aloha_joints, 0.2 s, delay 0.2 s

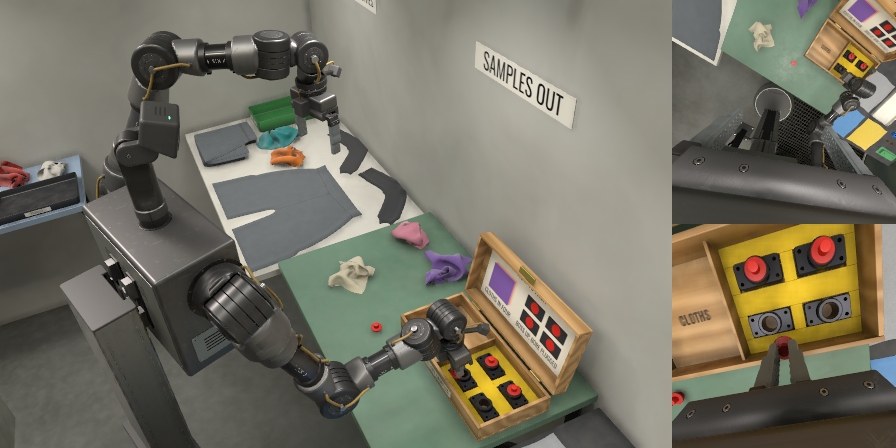R joints 19 5 17 91 -5 -100 7, 544 -394 97, 16 -5 -99, -32 -95 0, 14. L joints 160 -14 -137 75 -26 81 -161, 456 -38 680, 0 0 -100, 0 -100 0, 110. Torso joints 926. Base. Camera -250 -1035 1376, 47 64 -61, 76 -64 -9
[2.791, -0.237, -2.394, 1.303, -0.456, 1.408, -2.818, 1.00, 0.331, 0.083, 0.290, 1.583, -0.095, -1.752, 0.114, 0.12, 0.926, 0.000, 0.000, 0.000]

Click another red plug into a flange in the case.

[2.792, -0.236, -2.395, 1.304, -0.456, 1.408, -2.818, 1.00, 0.383, 0.144, 0.441, 1.458, -0.124, -1.693, -0.016, 0.00, 0.926, 0.000, 0.000, 0.000]
